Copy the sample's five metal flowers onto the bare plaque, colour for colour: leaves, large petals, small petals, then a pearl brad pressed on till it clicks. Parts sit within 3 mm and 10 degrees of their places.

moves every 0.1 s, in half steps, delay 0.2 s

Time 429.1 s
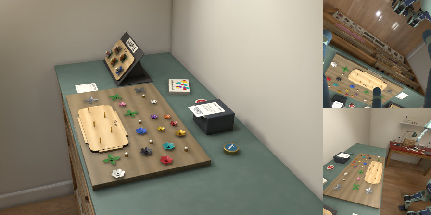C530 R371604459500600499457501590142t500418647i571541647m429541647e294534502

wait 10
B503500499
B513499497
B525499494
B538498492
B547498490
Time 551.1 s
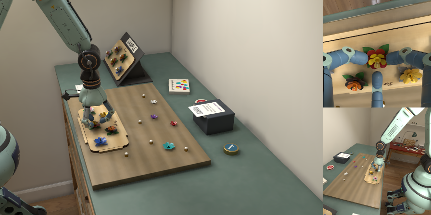C530 R442677537500600500536499593031t500476633i520512633m480512633e390543528

R587484534498498502500
R595496536
R593500536500498500500
R593500536502498498500
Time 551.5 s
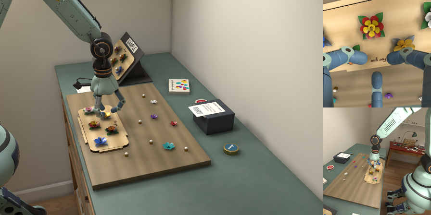C530 R457671543499600499536501593033t500475633i521512633m479512633e398547531

R593500536502498498500
R595502536
R593508534500498498500
R585516532
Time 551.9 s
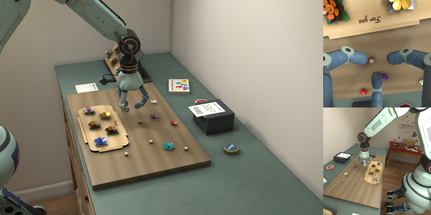C530 R477671551499600500534500594033t500475633i521513633m479512633e411557535

R562526523
R534532513
R514522504
hold
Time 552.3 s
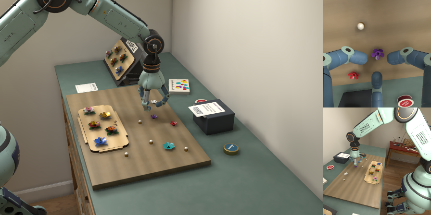C530 R493676557499600499534501594033t500475633i521513633m479512633e421568538

hold
hold
R500520500500502500500
R500538500500504500500
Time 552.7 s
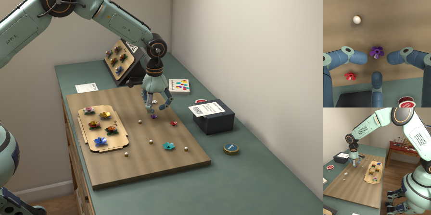C530 R494678557500600500534500594033t500475633i521513633m479512633e422569538

R500540500500504500500
R500528502
R500516500
R500506500
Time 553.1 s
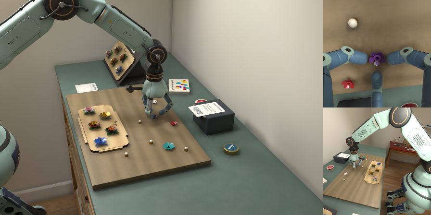C530 R494685557500600500536500593033t500475633i521513633m479512633e424572539

hold
Rt500506500i496497500m505498500
hold
Ri496497500m505498500
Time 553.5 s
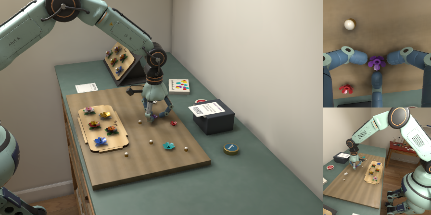C530 R494686557500600500536500593031t500476633i520512633m480511633e424573539

Rt500503500i495497500m505497500
Rt500503500i495497500m504497500
Rt500499499i498499499m501499499
Rt500501498i496498497m504498497
